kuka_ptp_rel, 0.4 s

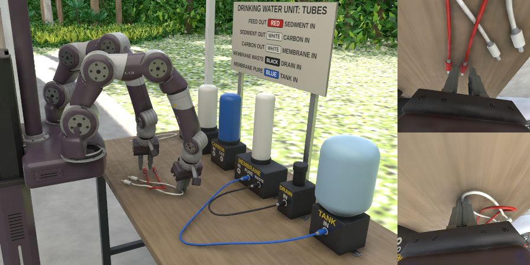R joints 14 22 54 85 44 35 -147, 390 -180 17, -3 42 -91, -100 -6 0, 6. L joints -44 28 35 100 -31 31 151, 325 20 35, 6 32 -95, -98 20 0, 26. Torso joints 670. Base. Camera -117 -1291 636, 43 84 -32, 89 -45 2

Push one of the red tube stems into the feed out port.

R: GRIP(6.4)
L: PTP_REL {A1 -0.02, A2 1.33, A3 0.88, A4 -1.04, A5 -1.02, A6 -0.99, A7 1.21}
